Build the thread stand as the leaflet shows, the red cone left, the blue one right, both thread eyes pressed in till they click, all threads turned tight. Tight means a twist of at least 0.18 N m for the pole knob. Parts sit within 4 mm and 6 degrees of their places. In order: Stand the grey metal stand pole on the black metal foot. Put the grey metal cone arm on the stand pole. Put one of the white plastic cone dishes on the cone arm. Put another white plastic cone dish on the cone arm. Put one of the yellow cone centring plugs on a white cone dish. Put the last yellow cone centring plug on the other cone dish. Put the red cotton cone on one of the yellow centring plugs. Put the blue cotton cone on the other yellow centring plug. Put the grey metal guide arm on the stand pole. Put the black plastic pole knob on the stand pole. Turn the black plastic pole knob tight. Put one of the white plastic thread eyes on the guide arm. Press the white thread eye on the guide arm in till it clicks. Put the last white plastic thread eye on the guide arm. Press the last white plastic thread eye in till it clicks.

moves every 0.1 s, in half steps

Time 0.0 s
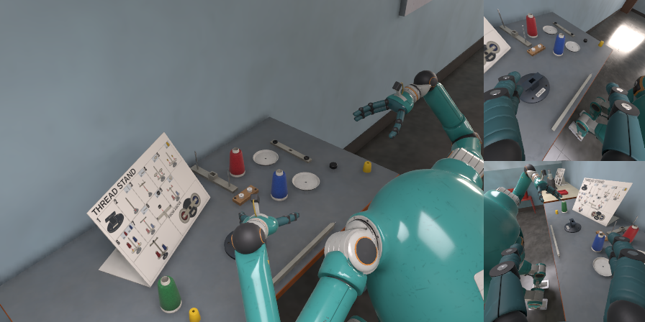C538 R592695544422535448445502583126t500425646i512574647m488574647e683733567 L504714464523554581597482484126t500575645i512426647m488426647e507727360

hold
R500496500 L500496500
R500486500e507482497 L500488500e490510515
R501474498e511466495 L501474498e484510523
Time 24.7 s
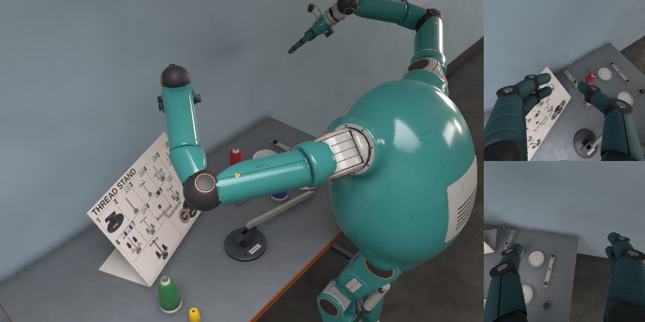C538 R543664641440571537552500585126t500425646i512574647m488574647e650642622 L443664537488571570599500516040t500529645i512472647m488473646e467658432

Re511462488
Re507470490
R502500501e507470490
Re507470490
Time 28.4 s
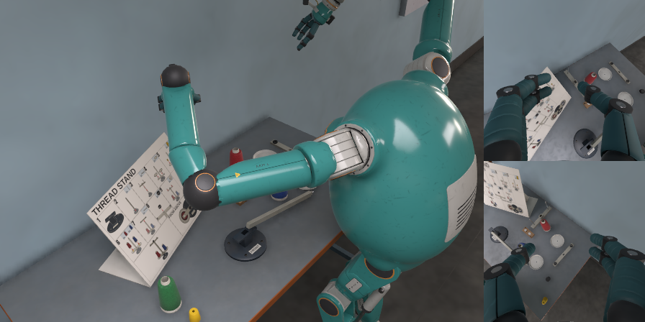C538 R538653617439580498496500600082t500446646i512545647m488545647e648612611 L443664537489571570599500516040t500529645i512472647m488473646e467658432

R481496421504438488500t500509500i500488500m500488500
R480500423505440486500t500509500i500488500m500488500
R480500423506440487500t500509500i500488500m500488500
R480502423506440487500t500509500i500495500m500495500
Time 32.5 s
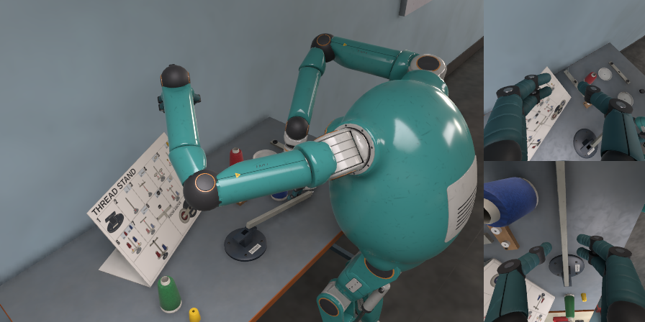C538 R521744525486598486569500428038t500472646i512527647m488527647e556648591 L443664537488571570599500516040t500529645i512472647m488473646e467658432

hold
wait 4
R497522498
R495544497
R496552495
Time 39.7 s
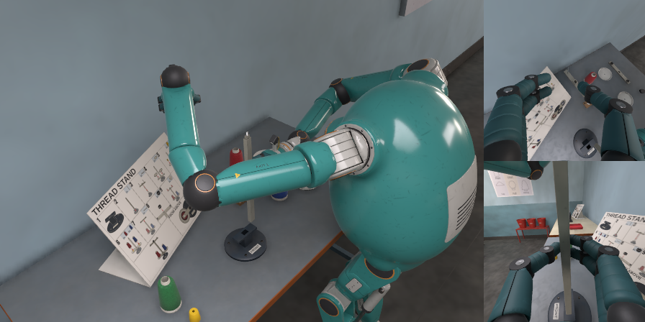C538 R491705496432500427427500568008t500488644i512513646m488513646e575694600 L443664537489571570599500516040t500529645i512472647m488473646e467658432

R486512488
Rt500525487i500477488m500477488
R500500500
hold
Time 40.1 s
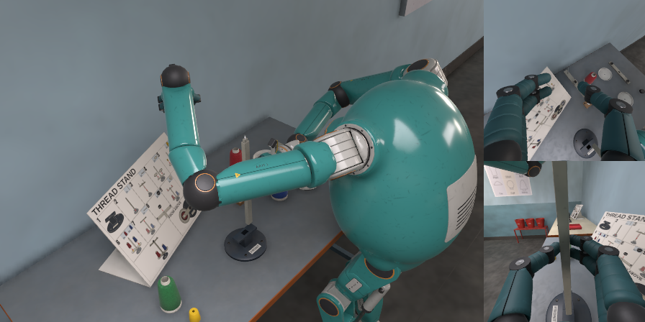C538 R490706495432500427427500568008t500488645i512512646m488513646e574696597 L443664537488571570599500516040t500529645i512472647m488473646e467658432

hold
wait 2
R487502486498500499500
R477508477
R479514478498500499500
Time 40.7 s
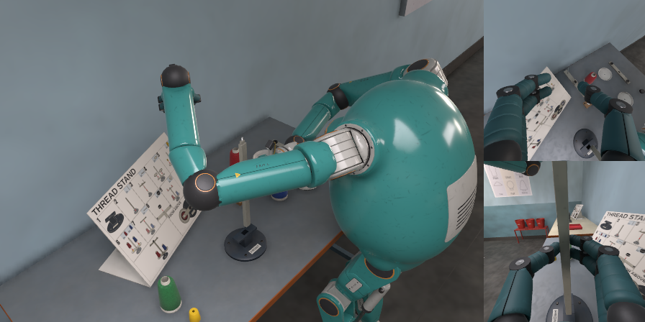C538 R488707492432500427427501568008t500488645i512512646m488513646e572697594 L443664537488571570599500516040t500529645i512472647m488473646e467658432

R488520489
R495520497
R498516499
R500512500
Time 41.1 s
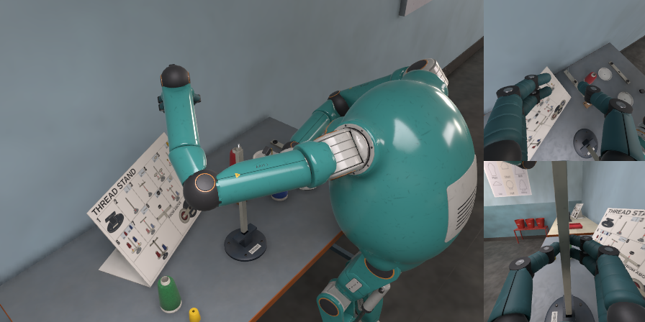C538 R486711491432500427427501568008t500488645i512512646m488513646e573702591 L443664537489571570599500516040t500529645i512472647m488473646e467658432

R501510498
R500508500
R500506500
R502506501
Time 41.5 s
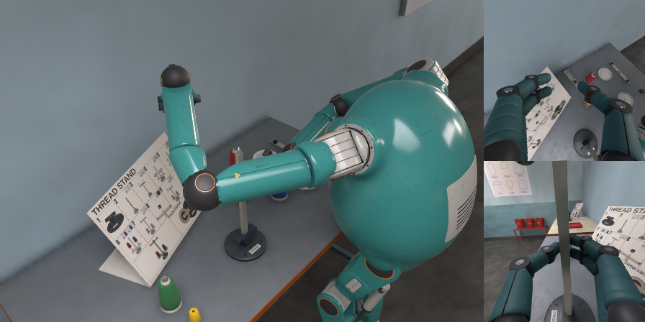C538 R486712491432500427427501568008t500488645i512512646m488513646e575705590 L443664537489571570599500516040t500529645i512472647m488473646e467658432

R500508500
R500508500
R500506500
hold
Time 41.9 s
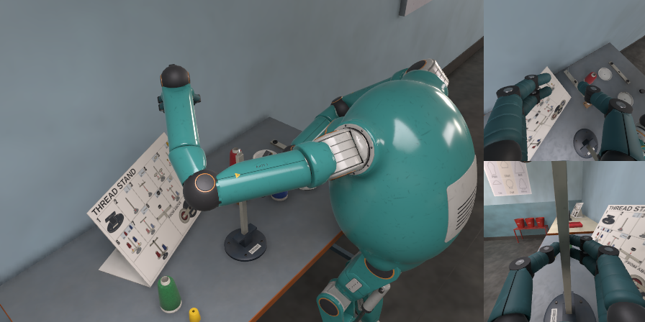C538 R486714491432500427427501568008t500488645i512512646m488513646e576707589 L443664537489571570599500516040t500529645i512472647m488473646e467658432

hold
hold
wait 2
R501516498
R501532498
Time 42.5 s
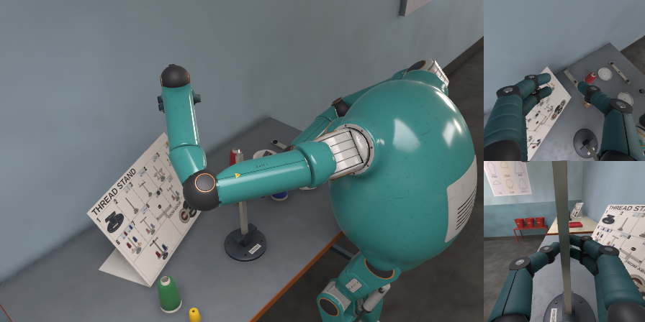C538 R486715491431500427427501569008t500488645i512512646m488513646e577708588 L442664537488571570599500516040t500529645i512472647m488473646e467658432

R503536499
R500528500
R500522500
R500518500498500499500
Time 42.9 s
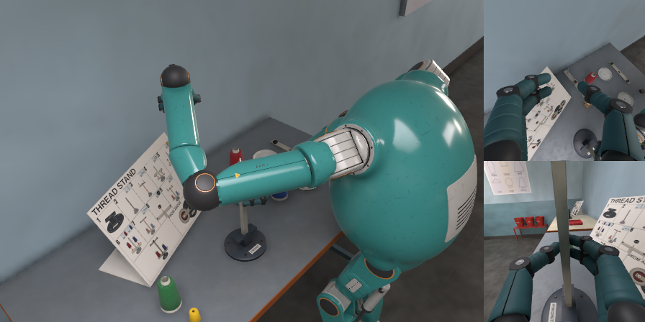C538 R486722491431500427427501569008t500488645i512512646m488513646e583718582 L443664537489571570599500516040t500529645i512472647m488473646e467658432

R500516500
R500514500
hold
R503506499
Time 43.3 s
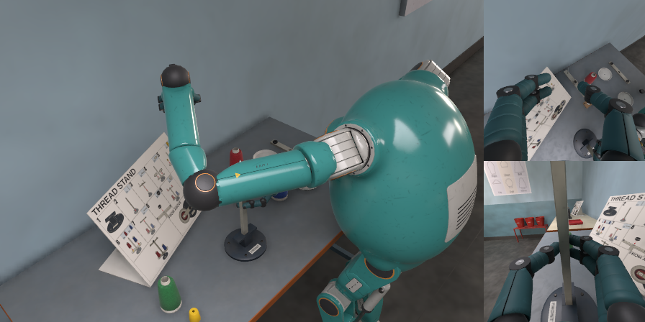C538 R486724491431499427427501569008t500488645i512512646m488513646e585721579 L443663537488571570599500516040t500529645i512472647m488473646e467658432

hold
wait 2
Rt500513495i500488495m500488495
Rt500499500i500499500m500499500
R500506500t500499500i500501500m500501500
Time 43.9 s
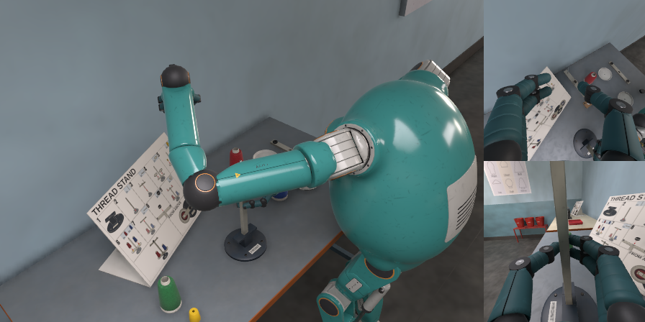C538 R486724491431499427427501569009t500487645i512513647m488513646e585721579 L443664537489571570599500516040t500529645i512472647m488473646e467658432

Rt500498500i500503500m500503500
R500504500t500497500i500504500m500504500
Rt500492500i500508500m500508500
Rt500486500i500513500m500512500
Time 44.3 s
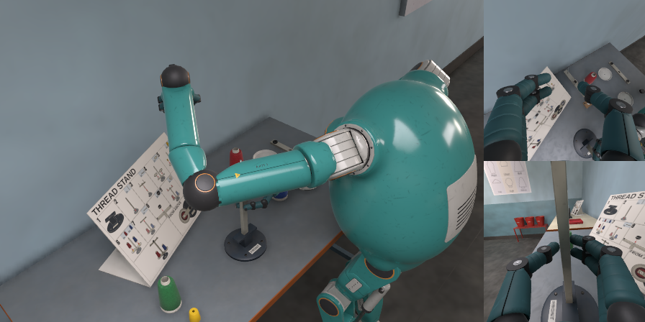C538 R486725491431499427427502569018t500483645i512517647m488518647e586721579 L443664537489571570599500516040t500529645i512472647m488473646e467658432

Ri500511500
Rt500493500i500507500
hold
hold
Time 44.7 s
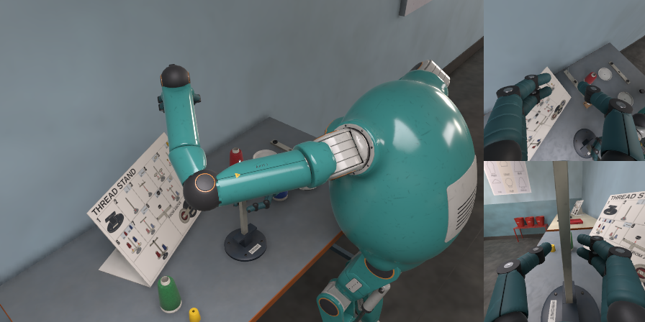C538 R486724491431499427427502569039t500471645i512528647m488528647e586721579 L443664537488571570599500516040t500529645i512472647m488473646e467658432

hold
hold
hold
R518500520
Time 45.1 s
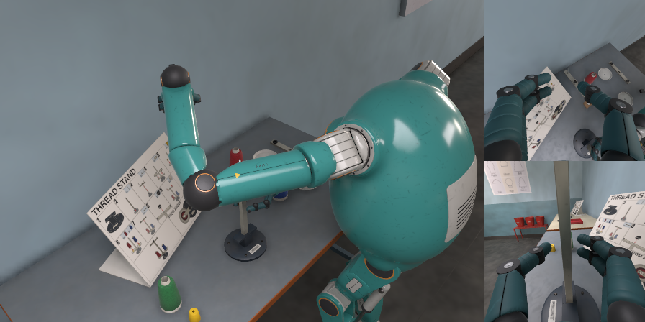C538 R486724491431500427427502569039t500471645i512528647m488528647e586721579 L443664537488571570599500516040t500529645i512472647m488473646e467658432

R536498539
R547484555
R547464559
R527436555503502499500
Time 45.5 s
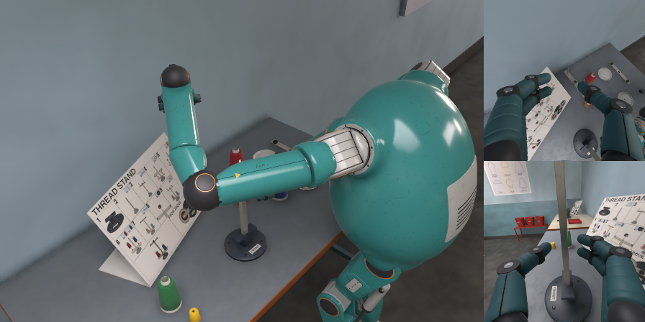C538 R495721501431500427427502569039t500471645i512528647m488528647e592717592 L443664537489571570599500516040t500529645i512472647m488473646e467658432

R504414551505504496500e449354601
R492410560506508495500
R490422574508510491500
R491432586508512491500
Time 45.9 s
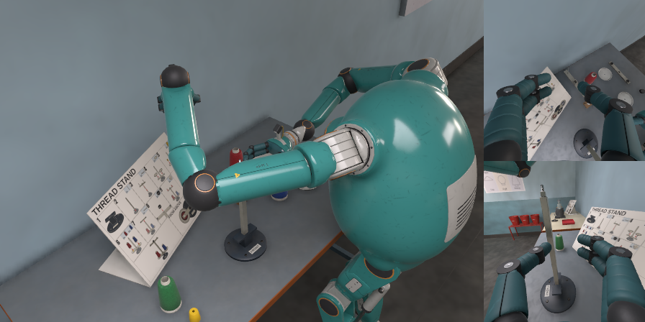C538 R495704515428507431431501573039t500471645i512528647m488528647e584685611 L442664537489571570599500516040t500529645i512472647m488473646e467658432

R491438594508512491500
R490446598507510490500
R492454599508510488500
R493460602510510490500
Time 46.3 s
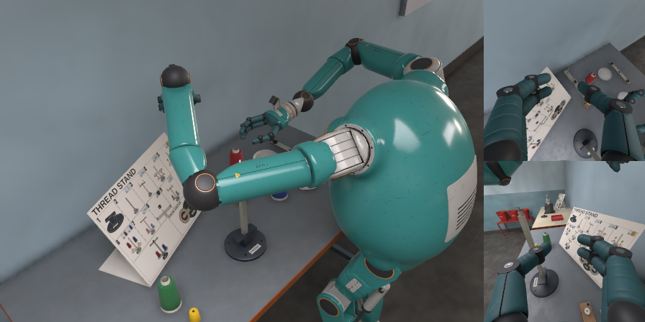C538 R493693536423516438438502578039t500471645i512528647m488528647e591663620 L443664537489571570599500516040t500529645i512472647m488473646e467658432

R496462604508512491500
R500466605507512490500
R503468604508510488500
R505470605508510488500
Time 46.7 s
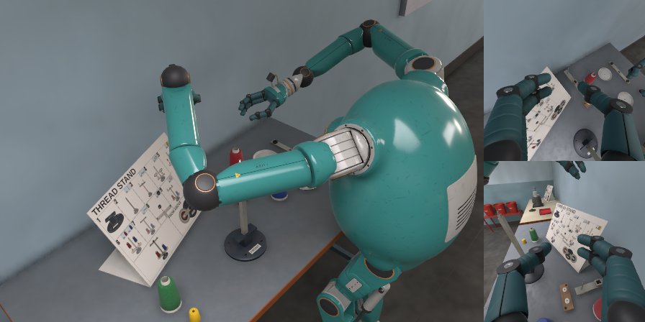C538 R492685558420526446444501583039t500471645i512528647m488528647e603650625 L443664537489571570599500516040t500529645i512472647m488473646e467658432

R506472607507512490500
R512476606507512490500e551478506
R518478605508512488500
R522482608506512487500
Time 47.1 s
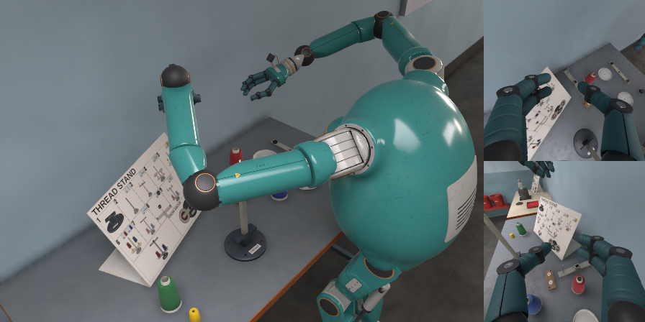C538 R495680582418535455452500588039t500471645i512528647m488528647e614644626 L443663537488571570599500516040t500529645i512472647m488473646e467658432

R525482605506510487500
R531484602506510487500
R537482601505512489500
R543486600505512489500
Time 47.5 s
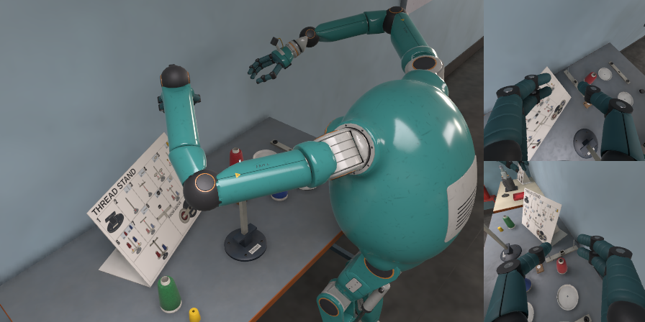C538 R501677604418544463459500591039t500471645i512528647m488528647e623641626 L442664537489571570599500516040t500529645i512472647m488473646e467658432

R545488600505512486500e534484497
R548490596505512486500e531478494
R552490594505512489500e531484494
R557490593505510489500e531488494
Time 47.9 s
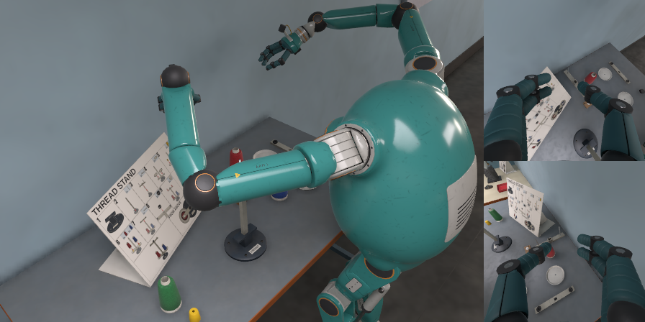C538 R511675626420553472467500595039t500471645i512528647m488528647e631638625 L442664537489571570599500516040t500529645i512472647m488473646e467658432

R561494591505510486500
R562496589505512486500
R565494589504512488500
R570498585502512487500
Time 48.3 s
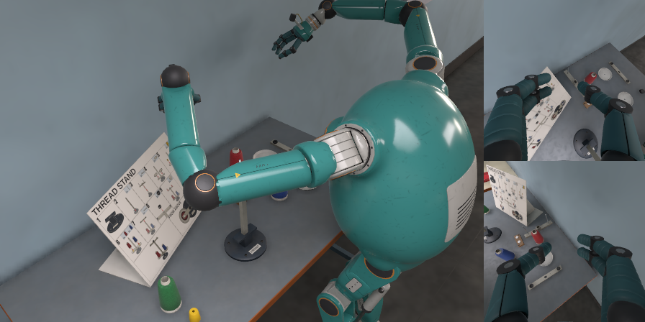C538 R525673646423561480475500597039t500471645i512528647m488528647e637637624 L443664537489571570599500516040t500529645i512472647m488473646e467658432

R570500582503512485500e516490494
R571500581505510486500e509490497
R572500582504510488500e506496499
R572504579501508491500e506504499
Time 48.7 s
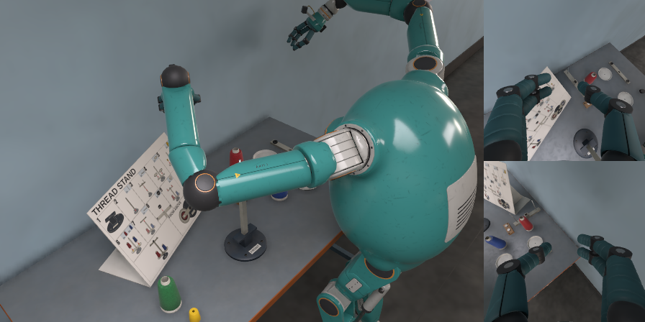C538 R540674664428569487483500599039t500471645i512528647m488528647e640635623 L443664537489571570599500516040t500529645i512472647m488473646e467658432

R568508574502506494500e498506503
R555516558
R538510541
R520508521
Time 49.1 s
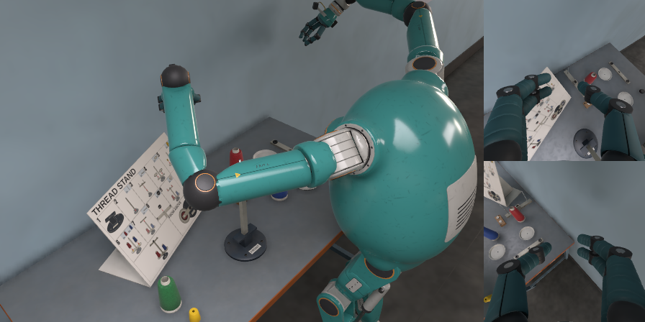C538 R552676677430570490485500599039t500471645i512528647m488528647e639637624 L443664537488571570599500516040t500529645i512472647m488473646e467658432

hold
hold
hold
hold
